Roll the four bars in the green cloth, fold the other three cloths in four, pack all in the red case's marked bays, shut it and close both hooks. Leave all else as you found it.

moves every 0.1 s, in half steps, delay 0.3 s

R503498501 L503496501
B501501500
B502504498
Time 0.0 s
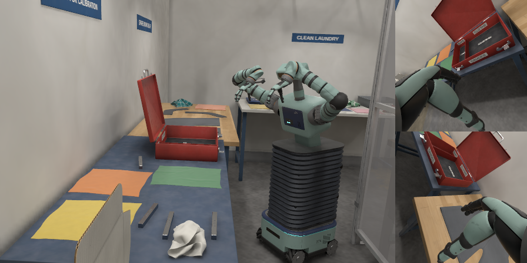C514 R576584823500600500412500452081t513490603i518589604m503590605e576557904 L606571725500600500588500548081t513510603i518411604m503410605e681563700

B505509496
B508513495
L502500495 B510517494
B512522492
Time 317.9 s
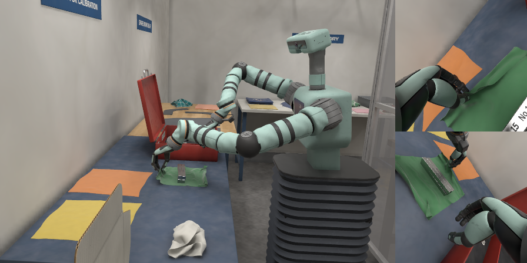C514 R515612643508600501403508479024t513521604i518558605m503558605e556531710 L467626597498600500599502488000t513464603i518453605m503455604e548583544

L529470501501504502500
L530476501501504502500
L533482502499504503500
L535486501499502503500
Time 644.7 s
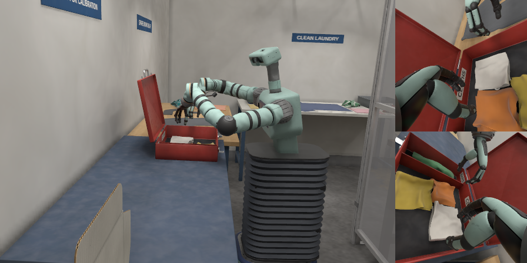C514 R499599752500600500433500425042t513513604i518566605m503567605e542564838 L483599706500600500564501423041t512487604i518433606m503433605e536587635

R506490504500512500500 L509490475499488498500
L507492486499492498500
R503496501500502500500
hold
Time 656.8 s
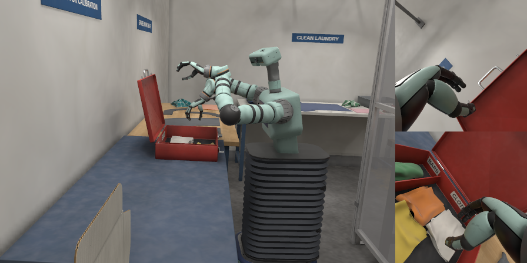C514 R499599733499600500402499481043t513512604i518567605m503568605e531552812 L480536696416554506554584496035t513484604i518437606m503436605e538572631

R511492571500494500500t500501500i500499500m500499500 L461482522499498496500t500498500i500502500m500501500
R513496570t500499500i500501500 L462488519499498498500t500494499i500503499m500503500
R512496568502496499500t500499500i500501500 L462494517499498498500t499500500i500499500m500502500
R513496570502496499500 L460496518501500497500i500499500m500502500
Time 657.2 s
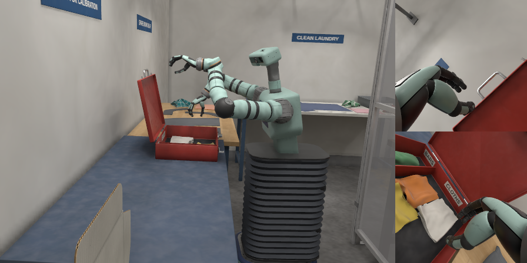C514 R502596749500600499403500477039t513514604i518565605m503566605e539552828 L470530702419559505558581497029t513481604i518441605m503437605e533567640

R514498572502496499500 L460496518501500497500t500502500m500502500
R515498574500496500500i500499500m500499500 L459496516499498498500
R515496574500496500500i500500501 L459496516499498498500i500501500
R514496572502496499500t500504500i500497500m500498500 L461496516501500497500t500497500i500502500
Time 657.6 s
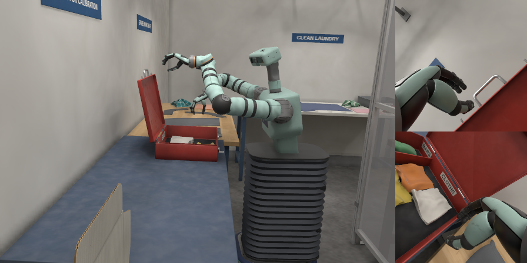C514 R504596764499600500404499473039t513514604i518565605m503565605e549554842 L461529706421561504561579497026t513480604i518441605m503440605e530565647

R512496568502496499500t500501500i500499500m500499500 L462496513t500499500i500501500m500501500
R512498562499496498500 L464496512500500500500t500497500i500502500e497484525
R512498556 L468496511499500498500t500501500i500500501
R510496548500498500500 L473496509t500497500i500502500
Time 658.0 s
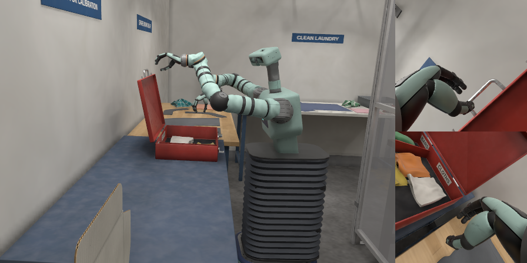C514 R507596781499600500405499470038t513514604i518565606m503564605e565554854 L451529710422563503563578497025t513480604i518442605m504441605e528562654

R509496538 L481496506t500501501i500499500
R506496519502498499500 L490496502t500501500
Li500499500
hold
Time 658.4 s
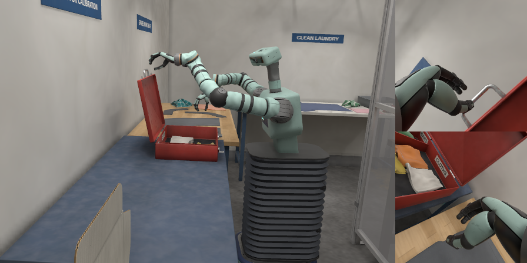C514 R509596794500600499405499468036t513515604i518564605m503564605e579553859 L443528713423564502564577497023t513478604i518443606m504442605e528559660

hold
hold
L504496499500498500500
hold
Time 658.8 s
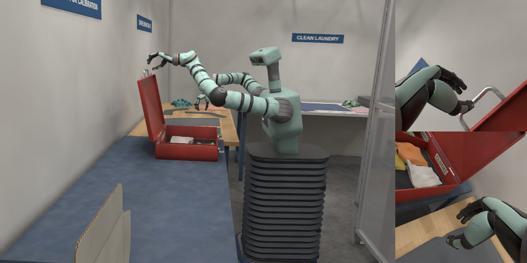C514 R509596796500600500406500467036t513515604i518564605m503564605e581552860 L442528714423564503564577497024t513479604i518442605m504442605e527559661

R503498497
R502498495 L503498497
hold
hold
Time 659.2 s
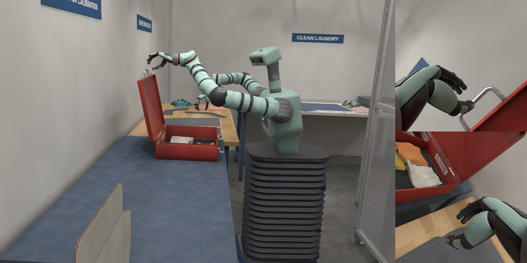C514 R509596796500600500406500467036t513515604i518564605m503564605e581552860 L442528714423564502564577498024t513479604i518442605m504442605e527558662

hold
L499500498
L495506498
L490510497
L488510496
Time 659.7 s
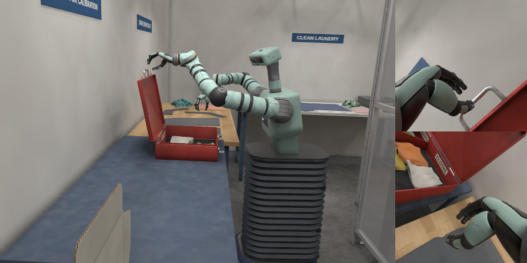C514 R509596796500600500406500467036t513515604i518564605m503564605e581552860 L442528714423564502564577498024t513479604i518442605m504442605e527558661

L488512496
L488514498
L486512497
L488512496
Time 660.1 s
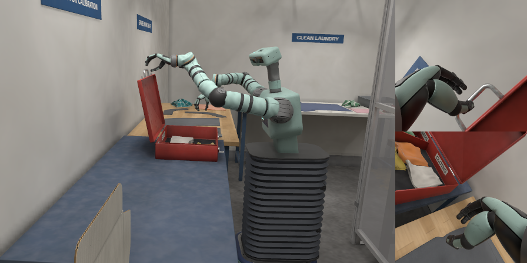C514 R509596796500600500406500467036t513515604i518564605m503564605e581552860 L439531714423564502564577498024t513479604i518442605m504442605e527559662

L490510497
L493506499
L499502496
hold
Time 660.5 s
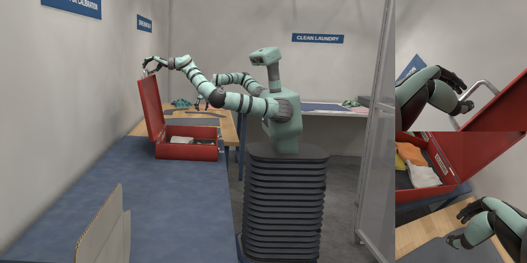C514 R509596796500600500406500467036t513515604i518564605m503564605e581552860 L435534714423564502564577498024t513479604i518442605m504442605e527561663

hold
hold
hold
hold
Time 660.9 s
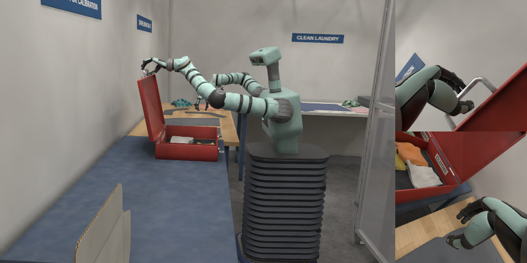C514 R509596796500600500406500467036t513515604i518564605m503564605e581552860 L434536714423564502564577498024t513479604i518442605m504442605e527561663

L502498495
hold
L504496494
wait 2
Li500502500
Lt500496500i500505500m500504500
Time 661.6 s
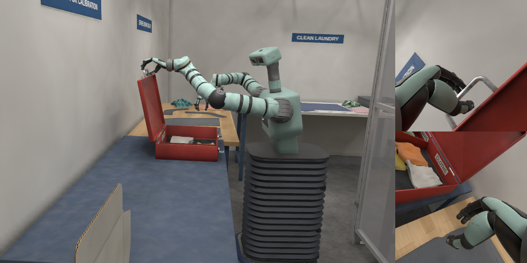C514 R509596796500600500406500467036t513515604i518564605m503564605e581552860 L434536713423564502564577498024t513479604i518442605m504442605e527561663

Li500505500
Li500505500m500504501
Lt500497501m500504501
Lt500497500m500504500
Lt499500500i500502500m500501500
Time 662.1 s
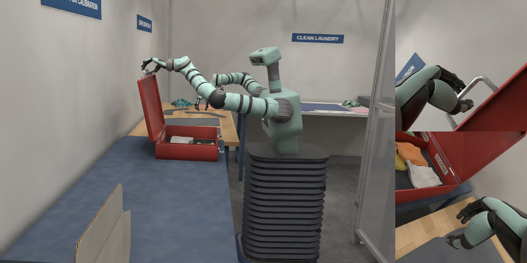C514 R509596796500600500406500467036t513515604i518564605m503564605e581552860 L434536713423564502564577498017t513476604i518447606m504445605e527561663

Lt500498500i500500499m500501500
Li500500499
Lt500498500i500499500
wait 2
Lt500499500i500501500m500502500
Lt500498499m500502499
Lt500493498i500504499m500503499
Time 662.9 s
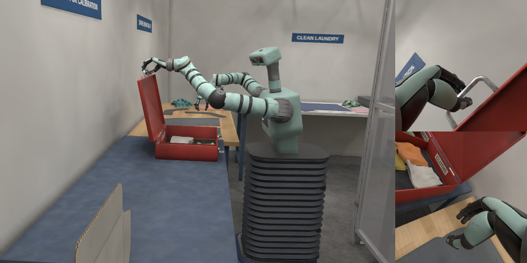C514 R509596796500600500406500467036t513515604i518564605m503564605e581552860 L434535713423564502564577498010t513472605i518449605m504450606e527561663

Lt501488496i499508497m500504498
Lt501485495i499510497m500506498
Lm500505498
hold
L506494498i500507497m500503499
Lt501491497i500506498
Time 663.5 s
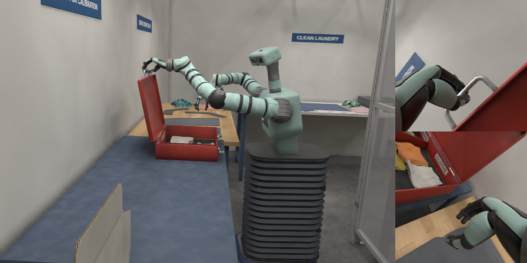C514 R509596796500600500406500467036t513515604i518564605m503564605e581552860 L434536713423564502564577498000t513465603i517454604m503453604e527562663

Lt501492497i500505498m500502499
Lt501494498i500504499m500501500
Lt500496499i500502499m500499500
Lt500498499i500501499
Lt500499500i500500499
L506494498i500500501m500499500
Lt500496499i500501500m500500501
Lt501494498i500503499m500501500
Lt501496499i500502499
Lt500497499
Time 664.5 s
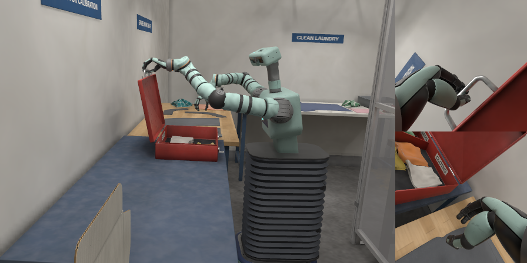C514 R509596796500600500406500467036t513515604i518564605m503564605e581552860 L434536713423564502564577498001t513467604i518453604m503453604e527561663

L507496497t500499500i500500501
L512494497i500499500
L518492497t500501500
L523492497m500500501
L527492498
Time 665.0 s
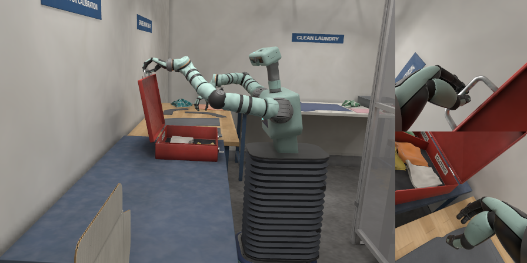C514 R509596796500600500406500467036t513515604i518564605m503564605e581552860 L435535713423564502564577498001t513467604i518453605m503453605e527562663

L529492497
L531492496i500501500m500501499
L531492496
L532494498e503500486
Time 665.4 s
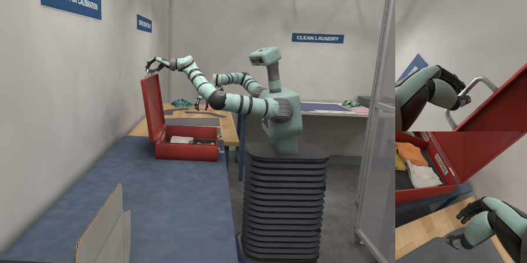C514 R509596796500600500406500467036t513515604i518564605m503564605e581552860 L439534713423564502564577498003t513468604i518452605m503453606e527562661

L533496497
L535496497t500498500
L538496498501500497500t500502501i500500501m500499500
L538498498m500498500
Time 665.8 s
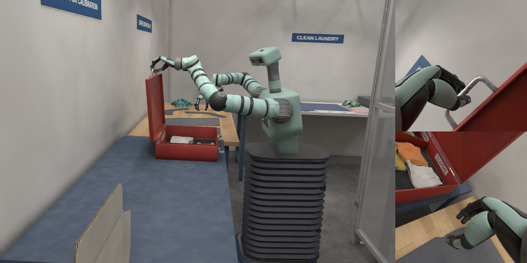C514 R509596796500600500406500467036t513515604i518564605m503564605e581552860 L445534713423564502564577498003t513468604i518452605m503453605e527563658

L540496497
L542496496499500498500t500501500
L542496496i499501499
L540498499m500501500
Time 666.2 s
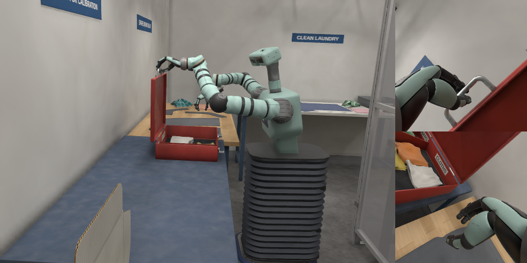C514 R509596796500600500406500467036t513515604i518564605m503564605e581553860 L453534713424565502565576498005t513469605i518451606m503452605e528564655

L540500499501500497500i500501499
L542500496e503500490
L544502497499500496500
L544504497499500496500
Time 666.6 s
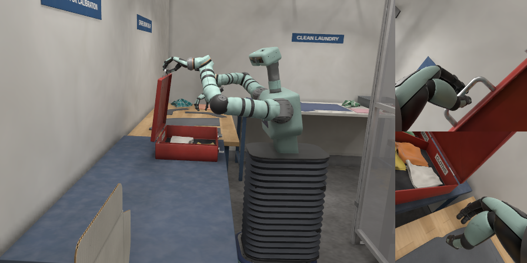C514 R509596796500600500406500467036t513515604i518564605m503564605e581553860 L461534713424565502565576498005t513470604i517452605m503451605e528566653

L542504498
L540506497501500497500
L540508497500500496500
L538506498
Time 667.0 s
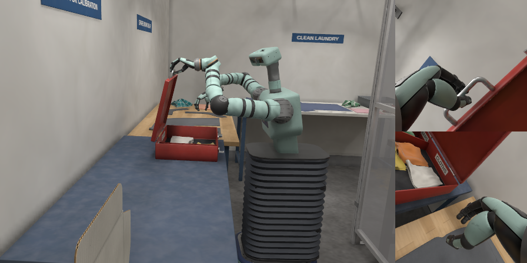C514 R509596796500600500406500467036t513515604i518564605m503564605e581553860 L470535713425567502567575497005t513470604i518452605m503452605e528567651

L535506497
L535508497499500498500
L536508498500500496500
L534510499t500499500
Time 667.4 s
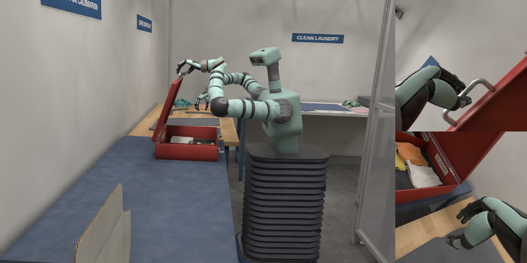C514 R509596796500600500406500467036t513515604i518564605m503564605e581553860 L479537712427568503568573498006t512470605i518452605m503452605e529569651

L532510498
L532510498499498498500t501498500e501500497
L529508497499498496500e500500496
L527506498t501497499
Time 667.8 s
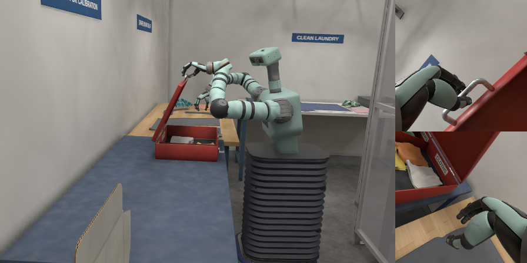C514 R509596796500600500406500467036t513515604i518564605m503564605e581553860 L486540712428569503569572497006t512471605i518452605m503452605e528571651

L523506499
L519504499
hold
hold
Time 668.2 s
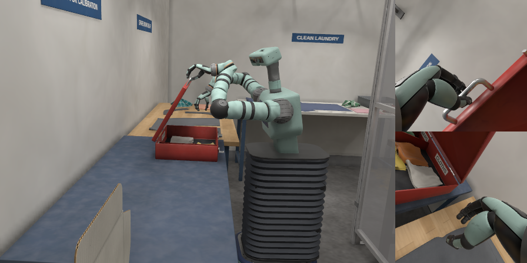C514 R509596796500600500406500467036t513515604i518564605m503564605e581553860 L491542712429570502570571498006t513470605i518452605m503452605e528571651

hold
Lt500497499
L502496499
L500496500 B498500500
L500496500 B497501500
L500496500 B497501500
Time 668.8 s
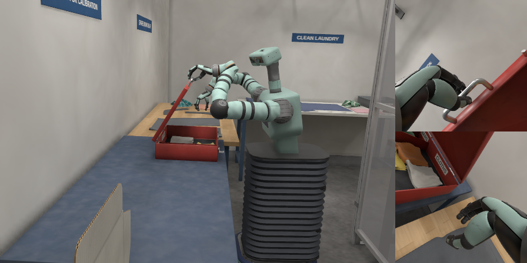C514 R509596796500600500406500467036t513515604i518564605m503564605e581553860 L493543712429570502570571498005t513470605i518452605m503452605e528571651

L496496500 B496502500
L492496501 B495502499
L492496501502500499500 B494502499
L490496502t500497500 B493502500
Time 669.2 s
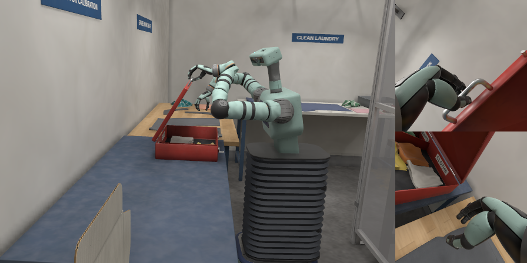C514 R510596796500600500406500467036t513515604i518564605m503564605e582552860 L493543712429570502570571498005t512470604i518452605m503452605e529571651

L491496504 B492503500
L489496504 B491503499
L486496503t501497499 B490504499
L484496504 B490504500
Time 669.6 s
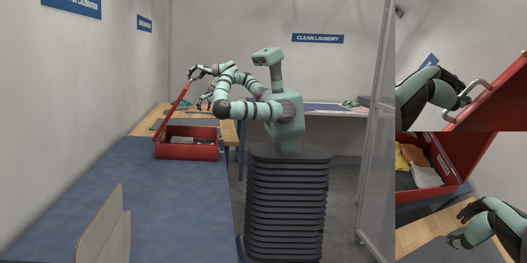C514 R513596795500600500406500467036t513515604i518564605m503564605e584553859 L492543712429571502571571498005t513470604i518452605m503452605e532571651

L482496503 B490504500
L483496505 B489504499
L481496506 B488504499
L481496506 B487504499
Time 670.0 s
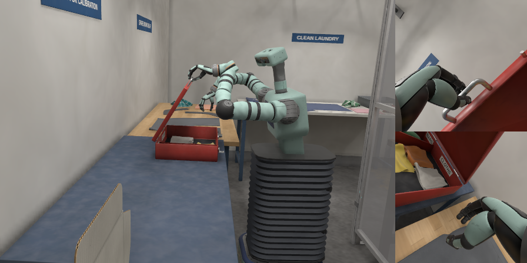C514 R517596794500600500405500467036t513515604i518564605m503564605e589553857 L493543712429571502571571498004t513469605i518452605m503452605e535571650

L479496506500500500500 B486505499
L480496508 B486505499
L479496506t500498499 B486505499
L474498506 B486506500
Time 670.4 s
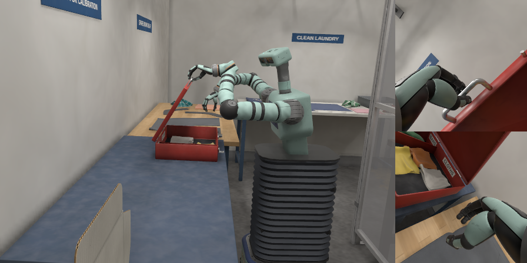C514 R523596792500600500405500468036t513515604i518564605m503564605e594553855 L493543713429571502571571498004t513469604i518452605m503452605e540571650

L474496506t500499500 B485506500
L474496506 B484505499
L475496508t500499500 B484505499
L476496510 B485506499
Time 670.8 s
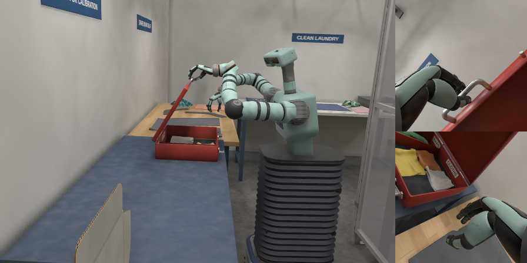C514 R529596790500600500405500468036t513515604i518564605m503564605e601553853 L493543713430571502571570497004t513469604i518452605m503452605e546570649

L473496509 B485506499
L470496506 B484506499
L473496507 B484506499
L475496508 B484506499
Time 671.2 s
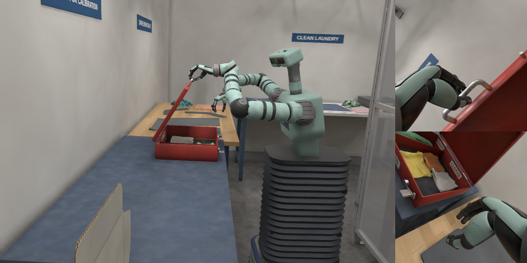C514 R536596788500600500405500468036t513515604i518564605m503564605e608553851 L494543713430571502571570497005t512470605i518452605m503452605e552569649

L473496509 B484506499
L475496508501498502500e499488513 B484506499
L474496506t501497499 B484506499
L475494508 B484505499
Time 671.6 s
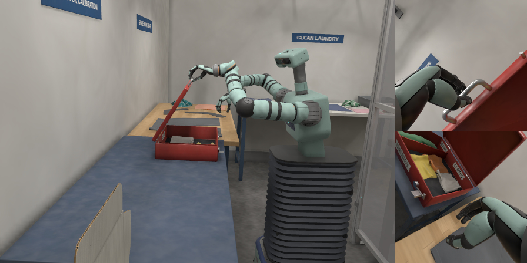C514 R543596786500600500405500468036t513515604i518564605m503564605e615553848 L494543713430571503571570497005t513470605i518452605m503452605e558568650

L475496508 B485505499
L478496509 B485506499
L476496505 B486506499
L478496504 B486505499
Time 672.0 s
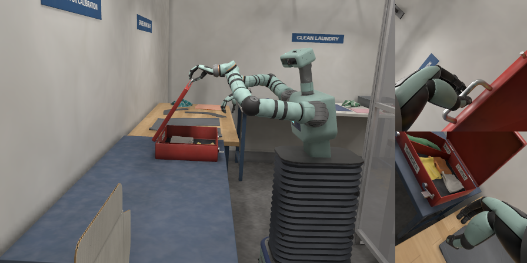C514 R550596783500600500405500469036t513515604i518564605m503564605e623552846 L494543713429571502571571498005t513470605i518452605m503452605e565566650

L477496507 B486504500
L479494506500500500500t499497499 B487504500
L481494506 B488505499
L483496505 B488505499
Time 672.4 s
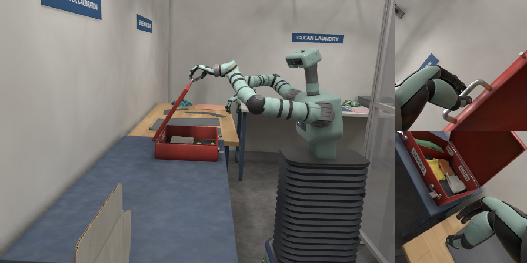C514 R557596781500600500405500469036t513515604i518564605m503564605e630552843 L494543713429571503571571497005t514470604i518452605m503452605e571564652

L484496502 B489504499
L484494502 B490504499
L484496504 B490504500
L488496503 B491503500
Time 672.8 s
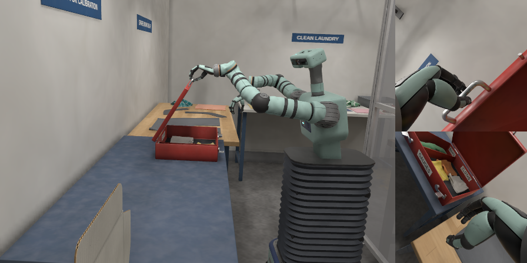C514 R563596779500600500405500469036t513515604i518564605m503564605e635552841 L495543713430571502571570497005t512470604i518452605m503452605e577563654

L490496502 B492502499
L490496502t500497500 B493502499
L493496503 B493503500
L494496502 B494502500
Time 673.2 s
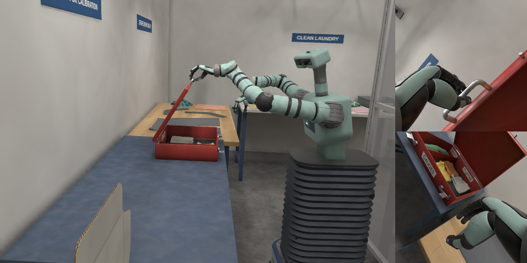C514 R567596778500600500405500469036t513515604i518564605m503564605e640552840 L495543713430571503571571497005t513470604i518452605m503452605e581561655

L495496498t501497499 B496502500
L496496500t501497499 B497502500
L496496500 B497501500
hold
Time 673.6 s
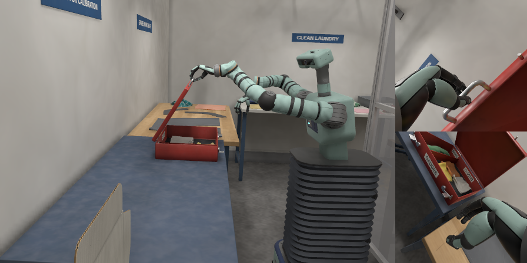C514 R570596777500600500405500469036t513515604i518564605m503564605e643552839 L495543713429571503571571497005t512469605i518452605m503452605e584560657

B499500500
hold
L503496497
hold
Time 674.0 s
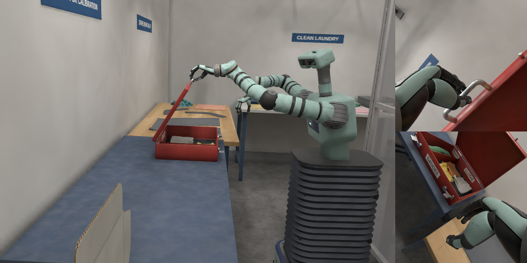C514 R571596776500600500405500469036t513515604i518564605m503564605e644552838 L495543713429571503571571497004t513469605i518452605m503452605e585560658

hold
L511502496
L517508495
L522510496
L524512495t500498499
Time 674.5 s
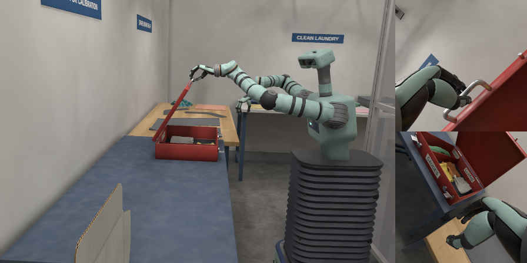C514 R571596776500600500405500469036t513515604i518564605m503564605e644552838 L495543713429571503571571497004t513469605i518452605m503452605e586560658

L528516495500498500500t500499499
L530518494
L529520497
L531520496
